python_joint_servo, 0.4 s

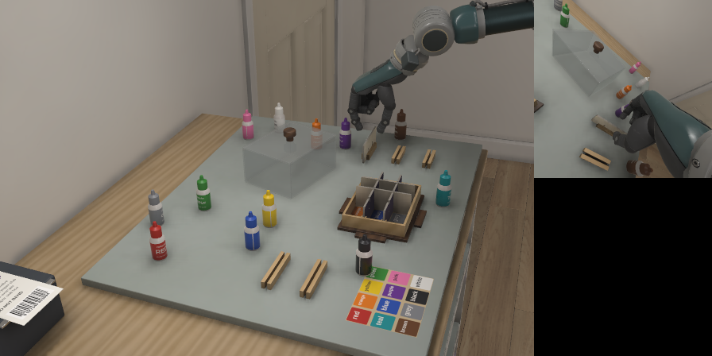R joints 75 88 -85 103 74 -45 21, 509 -427 76, 0 0 -100, 100 1 0, 15, tips 15 26 124, 15 68 125, 7 43 74, -10 40 66, -22 39 59. Torso joints 634. Base. Camera 222 691 596, 37 -79 -48, -92 -40 -5
arm.servo_j([1.308, 1.530, -1.482, 1.797, 1.296, -0.782, 0.366])
arm.gripper.move(0.015)
arm.move_thumb(0.015, 0.026, 0.124)
arm.move_index(0.015, 0.068, 0.125)
arm.move_middle(0.007, 0.043, 0.074)
arm.move_ring(-0.010, 0.040, 0.066)
arm.move_little(-0.022, 0.039, 0.059)
torso.move(0.634)
base.move(0.000, 0.000, 0.000)

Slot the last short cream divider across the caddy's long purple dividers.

arm.servo_j([1.268, 1.521, -1.505, 1.788, 1.273, -0.723, 0.388])
arm.gripper.move(0.006)
arm.move_thumb(0.015, 0.031, 0.124)
arm.move_index(0.015, 0.059, 0.125)
arm.move_middle(0.007, 0.044, 0.074)
arm.move_little(-0.021, 0.039, 0.059)
